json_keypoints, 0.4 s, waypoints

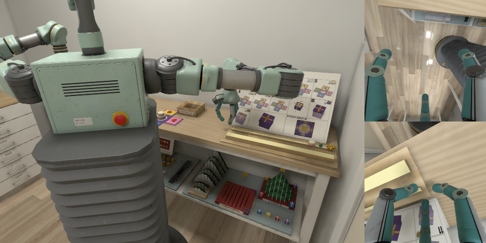R 253 -482 887, 0 0 -100, 100 3 0, 36, tips 0 -26 147, 22 13 146, -22 13 146. L 438 265 1056, 0 0 -100, 0 -100 0, 142, tips 0 82 147, 71 -41 147, -71 -41 147. Base. Camera -653 -199 1342, 89 -6 -44, -9 -99 -4
{"right": {"points": [252.5, -482.4, 1006.8, 225.1, -482.7, 886.7, 280.7, -481.2, 886.9], "thumb": [0.0, -26.2, 146.5], "index": [22.3, 12.9, 146.4], "middle": [-21.8, 13.0, 146.2]}, "left": {"points": [438.4, 265.1, 1176.5, 438.2, 184.0, 1056.5, 438.2, 346.1, 1056.4], "thumb": [0.0, 82.0, 146.6], "index": [71.1, -41.0, 146.5], "middle": [-71.1, -41.0, 146.5]}, "base": [0.0, 0.0, 0.000]}

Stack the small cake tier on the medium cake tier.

{"right": {"points": [156.9, -627.7, 1006.8, 129.2, -627.2, 886.8, 185.1, -628.1, 886.9], "thumb": [0.0, -25.6, 146.4], "index": [22.6, 12.9, 146.5], "middle": [-22.1, 13.2, 146.4]}, "left": {"points": [438.6, 265.2, 1176.3, 438.4, 184.1, 1056.3, 438.3, 346.2, 1056.3]}, "base": [-0.1, 0.0, 0.000]}
